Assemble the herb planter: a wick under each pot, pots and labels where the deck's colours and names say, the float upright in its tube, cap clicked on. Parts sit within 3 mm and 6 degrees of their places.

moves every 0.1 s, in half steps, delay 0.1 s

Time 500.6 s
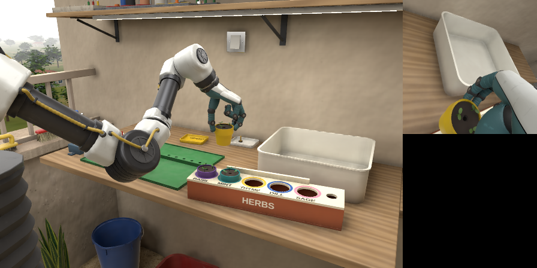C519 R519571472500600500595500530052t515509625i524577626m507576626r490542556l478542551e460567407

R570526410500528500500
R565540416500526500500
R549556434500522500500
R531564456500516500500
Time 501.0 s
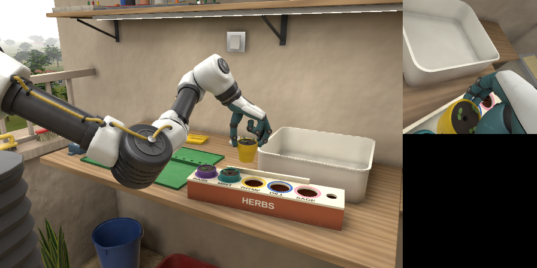C519 R533578455500600500599500511052t515509625i524577626m507576626r490542556l478542551e469558387

R515558476500512500500
R504540491
R498518499
R497506500498502499500
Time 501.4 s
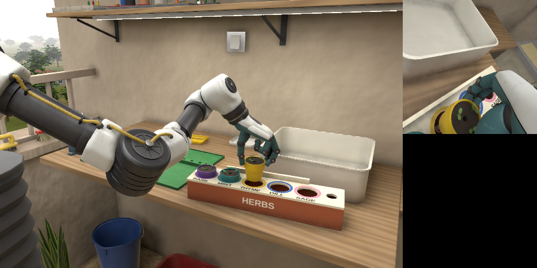C519 R537589450500600500600500504052t515509625i524577626m507576626r490542556l478542551e469559382

R497498500
hold
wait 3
R498494499
hold
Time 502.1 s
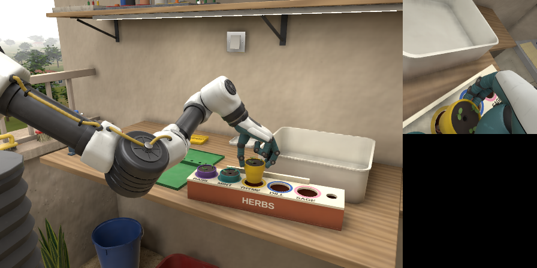C519 R537590450500600500600500503052t515509625i524577626m507576626r490542556l478542551e468560383

hold
hold
R498502499497500500500
R498510499494498501500
R497520500
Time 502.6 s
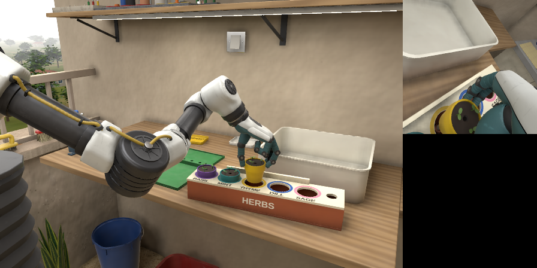C519 R537590450500600499600500503052t515509625i524577626m507576626r490542556l478542551e468560383

R497524500
R498528499
R498528499
R497528500
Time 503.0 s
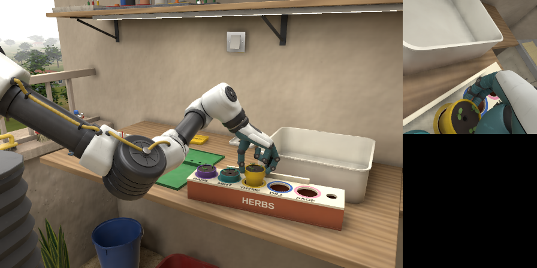C519 R537595450499600497600501504052t515509625i524577626m507576626r490542556l478542551e466563385

R497524500
R497512500
hold
hold
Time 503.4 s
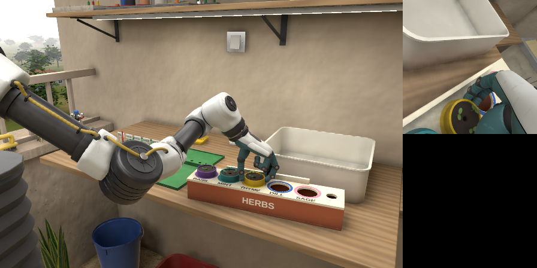C519 R537601450499600497600501504052t515509625i524576626m507576626r490542556l478542551e464566386

R498498499t500508500i499496500m500496499
Rt500503500i500499500m500499500
Rt500499500i500501500m500501500
Rt500497500i500503500m500503500
Rt500495500i500505500m500505500
Rt500494500i500510500m500511500r500500503l500498504
Rt500498500i500508500m500508500r500499504l500499503
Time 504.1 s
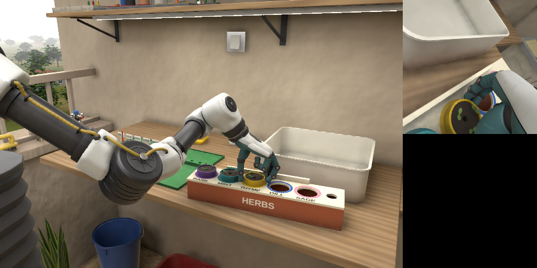C519 R537601450499600497600501504060t515505625i524581626m507580626r490542556l478542551e464566386

Rt500503500r500498507l501498506
Ri500501500r500499504l501500503
Rr500500503l500500503
Rr500500502l500500502
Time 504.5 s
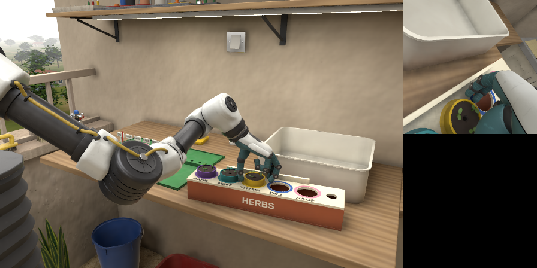C519 R537601450499600497600501504065t515506625i524587626m507587626r490541563l478540557e464566386

Rr500499503
Rr500500502
Rr500500502l501500501
R496484499r500500501
R496466499
R488452506500496500500
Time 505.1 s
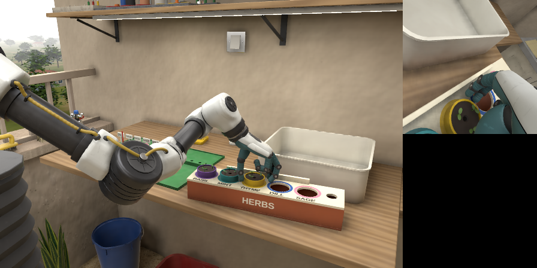C519 R537600450499600497600501504065t515507625i524587626m507587626r490540566l479540559e464565385

R470452518500490500500
R445460532500480500500l500499501
R420472546500472500500
R410482554502464501500
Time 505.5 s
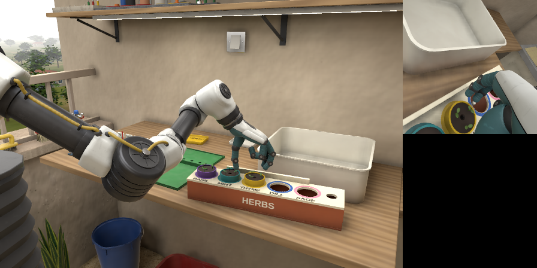C519 R532592454500600497599501511065t515507625i524587626m507587626r490540566l479539559e466563384

R408490557500460503500
R414494552499460502500
R421496549500460500500
R425498547502460501500
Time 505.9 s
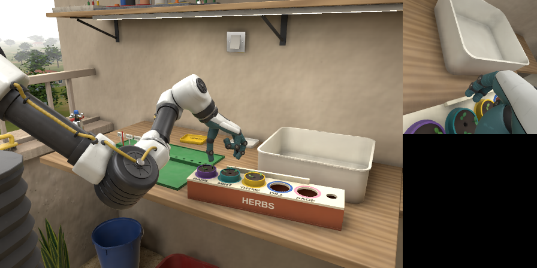C519 R514590464500600497593501537065t515507625i524587626m507587626r490540566l479539560e461569386

R426498545502460501500
R427496544502460501500t500498500i500502500m500502500
R431496542502460501500
R432496540502460501500
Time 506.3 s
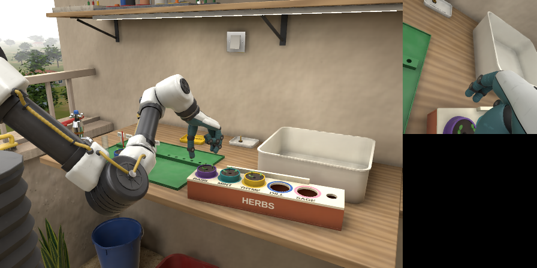C519 R499590473501600498579501561066t515506625i524587626m507587626r490540566l479539560e456575390

R432496540500460500500
R434496541500460500500
R435498539502460501500
R436498538500460503500
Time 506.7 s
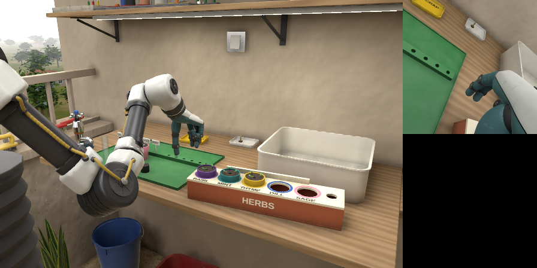C519 R486589482501600498559501581069t515505625i524589626m507589626r490540566l479539560e449581397

R435496539502460501500
R432496540500460500500
R432496540500460500500
R432496540500460500500
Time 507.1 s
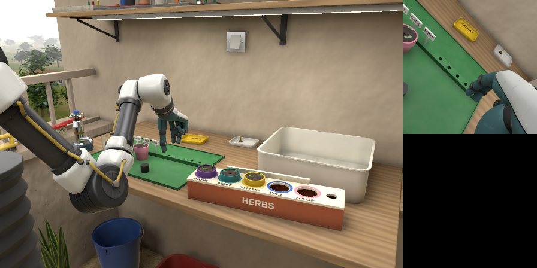C519 R473589490501600499533501594069t515505625i524589626m507589626r490540566l479539560e441584405

R432496540502460501500
R431498542502460501500
R428496542502460501500
R424496544500462500500
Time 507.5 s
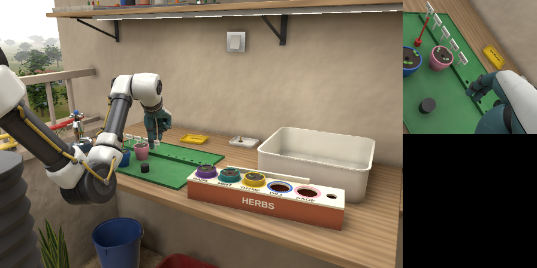C519 R459590498501600499506501600069t515505625i524589626m507589626r490540566l479539560e432586415

R420498546500462500500
R415500550502460501500
R410506554502460501500
R414518552500462500500
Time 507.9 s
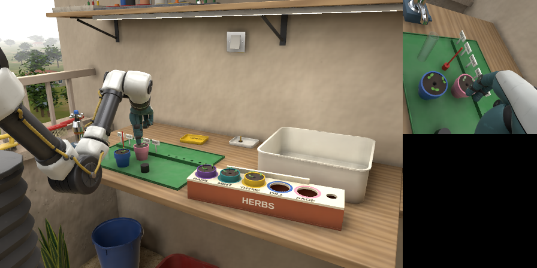C519 R444590508501600500478500598069t515505625i524589626m507589626r490540566l479539560e420585427

R424532544500468500500
R446536530500478500500
R470536515502486501500
R489524505
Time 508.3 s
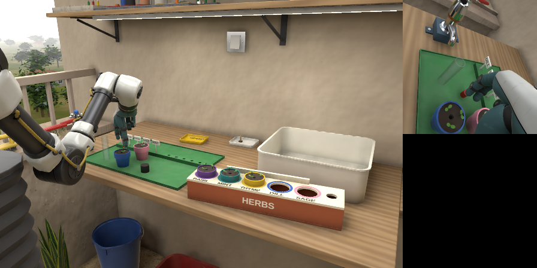C519 R429596517500600500457501590069t515505625i524589626m507589626r490540566l479539560e408583435

R497510498500498500500
hold
R496496499
hold
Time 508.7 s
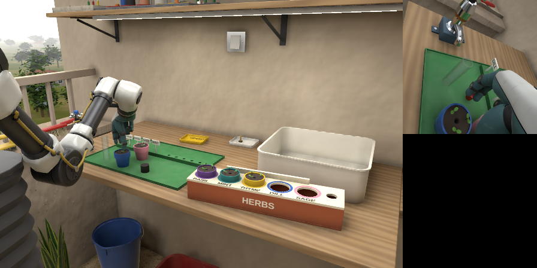C519 R428599517500600500454500589069t515505625i524589626m507589626r490540566l479539560e408583434

hold
hold
hold
R500498497
hold
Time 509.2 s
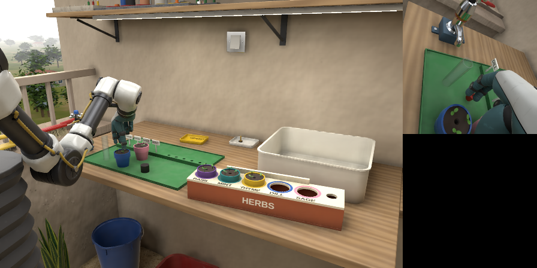C519 R427599518500600500454500589069t515505625i524589626m507589626r490540566l479539560e407583434

hold
hold
R496512499
R496528499
R497534498
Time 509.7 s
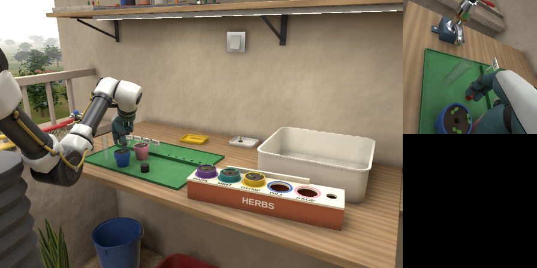C519 R428600518500600500454500589069t515505625i524589626m507589626r490540566l479539560e407584434

R498526499t500504500i500497500m500495500
R498516499
R498506499m500495500
Rt500503500i500497500m500495500
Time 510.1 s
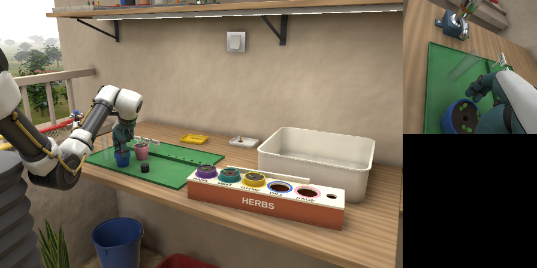C519 R428606517500600500454500589063t515508625i524587626m507585626r490540566l479539560e407585432

R497498498t500503500i500496500m500495500
Rt500503500m500494500
Rt500503500i500496500m500494500
Rt500499500i500496500m500500499
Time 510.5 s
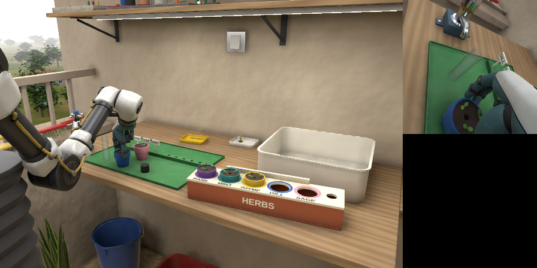C519 R428607517500600500454500589056t515510625i524583626m507580626r490540566l479539560e407585432

Ri500496500
Ri500495500
Ri500494499
Ri500499500
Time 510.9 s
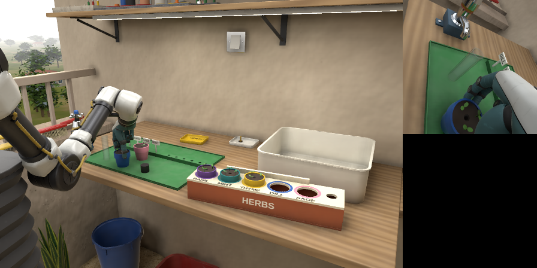C519 R428607517500600500454500589055t515509625i524579626m507580625r490540566l479539560e407585432

Rt500505499i499498499m500498500r500500499l500501499
Rt500511500i499497500m499496500r500500497l501500497
Rt500509500
Rt500509500i500494500m500496500r500500497l501500497
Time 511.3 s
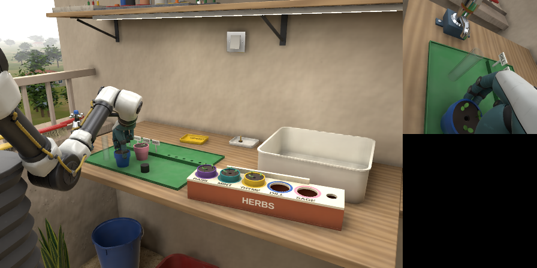C519 R428607517500600500454500589053t515510624i524577625m507579625r490540565l479539559e407585432

Ri500493499m500495499r500500497l501500497
Rr500500497
Rr500500497l500500498
R497494500t501510499r500500497l500500498
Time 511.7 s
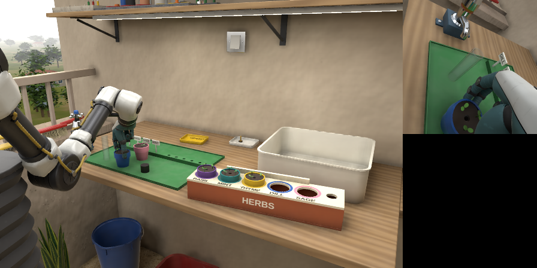C519 R428607517500600500454500589052t515510625i524577626m506578625r490540561l480539555e407585432

R498480499
R502462497502504501500r500501497l500501498
R520442490502510501500
R542434479500518500500
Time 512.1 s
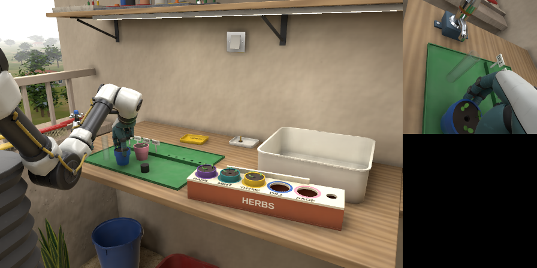C519 R428604517500600500455500589052t515510624i524576625m506578625r491540558l479539553e407585432

R572438465498526499500
R591450455500532500500r499501499l500501499
R602464450500536500500
R602474450500538500500
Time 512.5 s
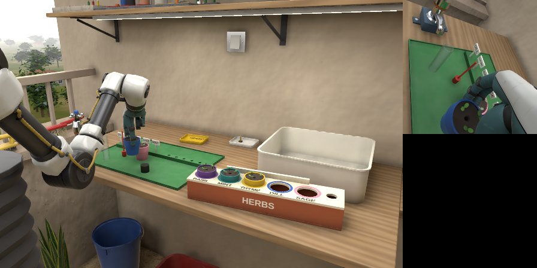C519 R441592511500600500470500595052t515510624i524576625m506578625r490541557l479540552e419584429

R598480452499540502500r500502499l500501500
R593482453500542500500
R588484452498542499500
R584484454498540499500
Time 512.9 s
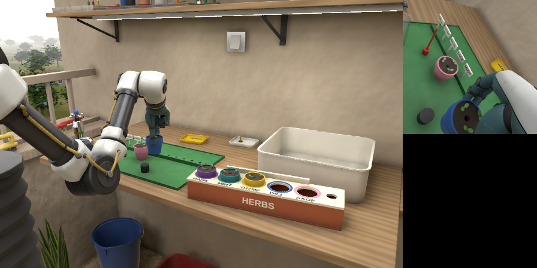C519 R462588502499600500498500600052t515510624i524576625m506578625r490543556l478542551e436583417

R583484456500540500500
R581484455501540498500
R577484454501540498500
R577482454500542500500
